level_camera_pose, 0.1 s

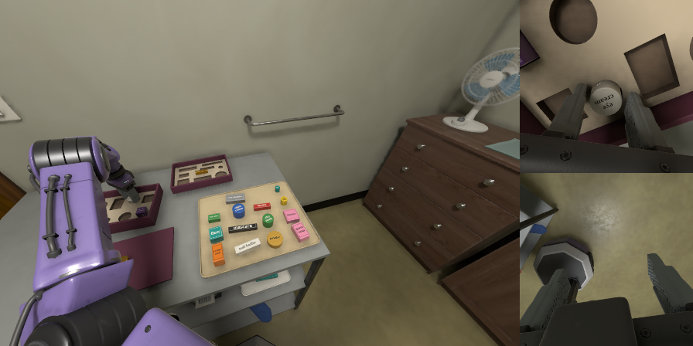R 605 292 127, 0 100 0, 92 0 -40, 94. L -546 553 497, 0 100 0, -92 0 39, 46. Base. Camera 596, 0 65 76, 100 0 0
R651573282500600500592500460094 L363638374500600500408500539046 B500500500

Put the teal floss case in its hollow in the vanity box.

L366628373500600499409500542046
